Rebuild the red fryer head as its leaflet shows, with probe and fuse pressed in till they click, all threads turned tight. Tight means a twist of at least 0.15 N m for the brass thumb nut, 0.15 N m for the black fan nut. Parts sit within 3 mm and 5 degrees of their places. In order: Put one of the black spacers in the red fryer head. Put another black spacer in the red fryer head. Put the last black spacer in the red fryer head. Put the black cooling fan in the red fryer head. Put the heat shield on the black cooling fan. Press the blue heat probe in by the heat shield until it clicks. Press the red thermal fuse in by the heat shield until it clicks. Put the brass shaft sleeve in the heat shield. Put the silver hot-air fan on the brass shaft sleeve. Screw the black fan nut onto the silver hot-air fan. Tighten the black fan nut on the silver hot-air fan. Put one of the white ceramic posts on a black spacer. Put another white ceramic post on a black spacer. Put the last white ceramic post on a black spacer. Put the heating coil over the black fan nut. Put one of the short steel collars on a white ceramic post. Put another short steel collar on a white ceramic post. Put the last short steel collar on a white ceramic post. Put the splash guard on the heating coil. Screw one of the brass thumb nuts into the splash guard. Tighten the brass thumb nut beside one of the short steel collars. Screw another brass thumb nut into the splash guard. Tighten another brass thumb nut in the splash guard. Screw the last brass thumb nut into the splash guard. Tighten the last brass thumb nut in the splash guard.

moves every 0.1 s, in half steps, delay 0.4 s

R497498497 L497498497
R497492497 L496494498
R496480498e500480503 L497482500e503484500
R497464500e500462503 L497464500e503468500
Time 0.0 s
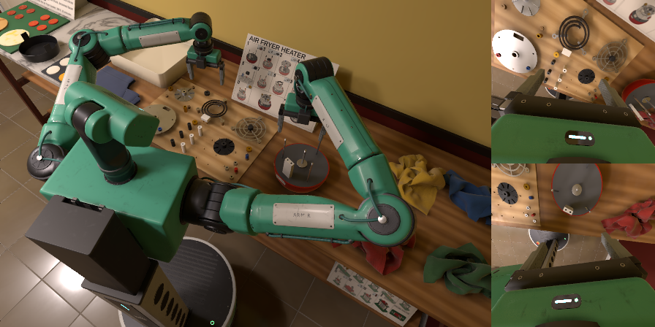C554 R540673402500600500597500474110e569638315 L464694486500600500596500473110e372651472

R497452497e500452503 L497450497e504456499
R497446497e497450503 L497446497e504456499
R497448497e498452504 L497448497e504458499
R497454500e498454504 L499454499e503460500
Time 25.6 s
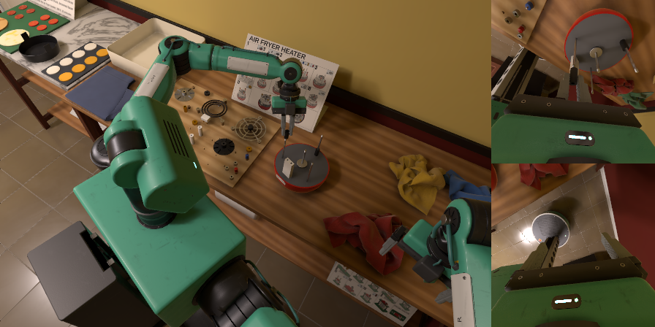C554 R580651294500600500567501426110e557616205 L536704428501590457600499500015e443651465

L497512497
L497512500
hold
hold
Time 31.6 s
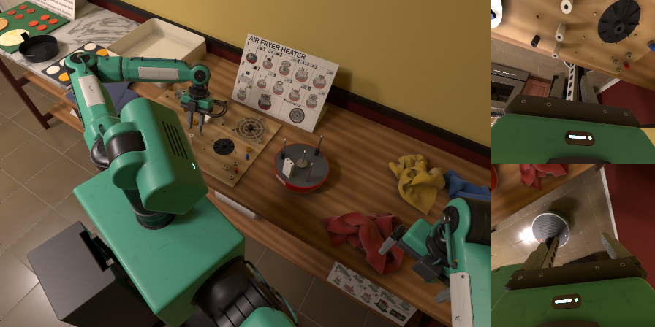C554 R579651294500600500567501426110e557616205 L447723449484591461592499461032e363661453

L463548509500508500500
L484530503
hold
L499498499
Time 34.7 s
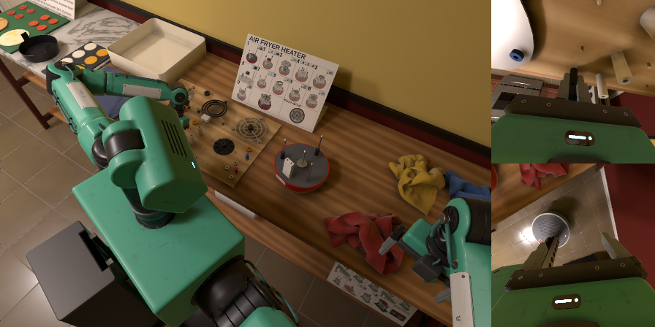C554 R579651294500600500567500426110e557615205 L425750454480590463587499450015e356663447

L567420473500514500500
L581428468500514500500
Re503500503 L589438461500514500500e575488551
L593446460500514500500
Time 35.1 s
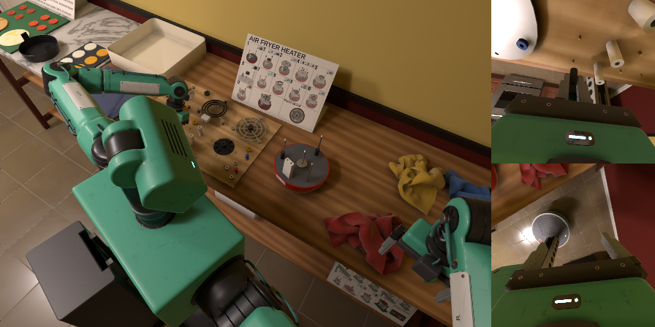C554 R579650294500600500567500426110e557615205 L428737453479591464585499448015e356662447

L594450459500512500500
L597456459499512499500
L597460459499514499500
L599462458499514499500e617476535
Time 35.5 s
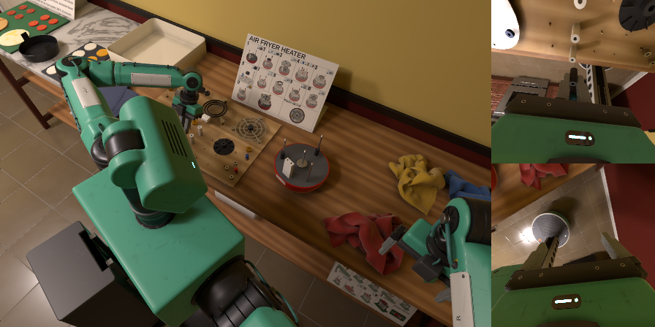C554 R579651294500600500567500426110e557615206 L446723446475591467579500439015e370660457

L599464458500514500500e617476529
L600464459500512500500e621478521
L600468456499514499500
L600472456499514499500
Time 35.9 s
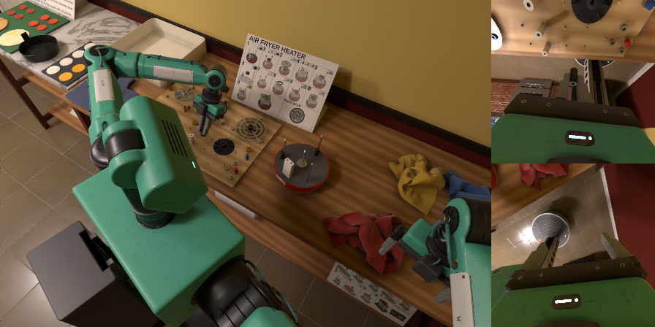C554 R579651294500600500567500426110e557616205 L466714438471591469573499431015e393656465

L602474458500514500500
L602474458500514500500
L602476458500514497500e617482481
L600478456500512497500
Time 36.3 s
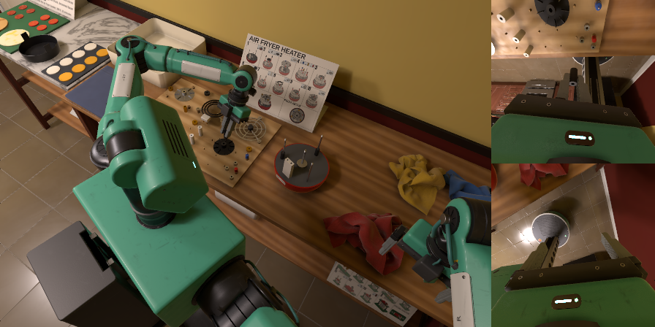C554 R580651294500600500567500426110e557616205 L488707429468590472565499424015e419652468

L599480458501512499500
L600482459500514500500
L603484459499514499500
L603486459500514497500e608490444
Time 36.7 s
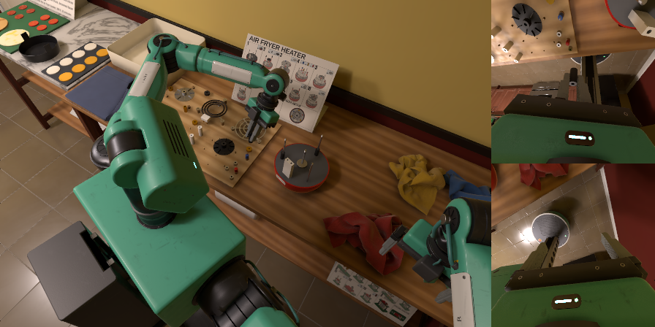C554 R580651294500600500567500426110e557616205 L510702420465590475557499418015e444649465

L602492458501514499500e604494437
L599496458501514499500e602488428
L586506464500512497500e588482430
L568514474500510497500e567490440
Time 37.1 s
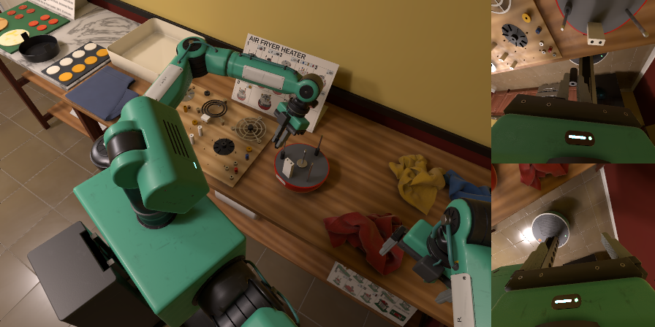C554 R580651294500600500567500426110e557616205 L532699411463590478549499413015e468647454

L541526485e543506461
L517532495500502500500e522516480
L501522501e510518494
Le503508497
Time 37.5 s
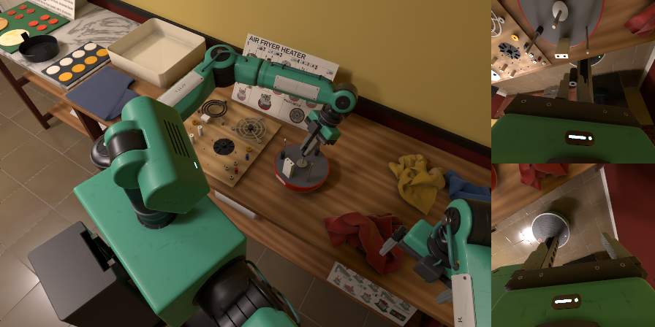C554 R580651294500600500567501426110e557616205 L552699402461590482540499409015e486645440

hold
hold
hold
hold
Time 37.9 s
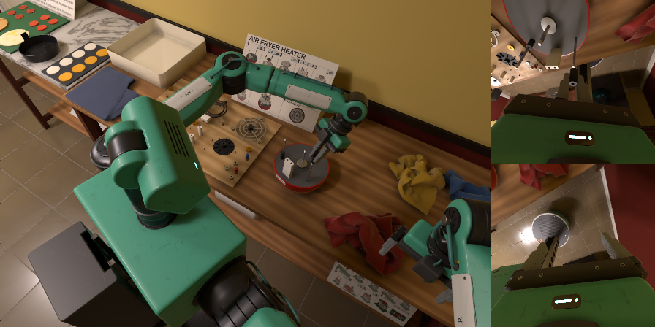C554 R580651294500600500567500426110e557616205 L556704401461590482539499408015e489647438

L494498502
hold
hold
hold
